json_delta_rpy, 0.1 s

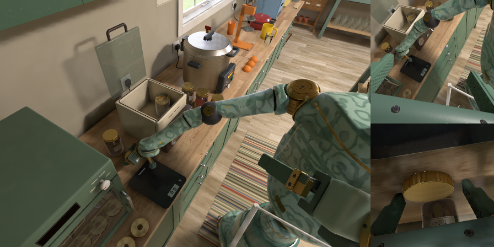R 676 -402 18, 47 -41 -78, 64 77 -2, 85. L 355 90 586, -4 -80 -60, -84 36 -41, 110. Camera 569 193 866, -18 -65 -74, -97 23 3

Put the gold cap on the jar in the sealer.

{"right": {"position": {"x": -0.4, "y": -1.3, "z": -2.0}, "grip": 0.73}}
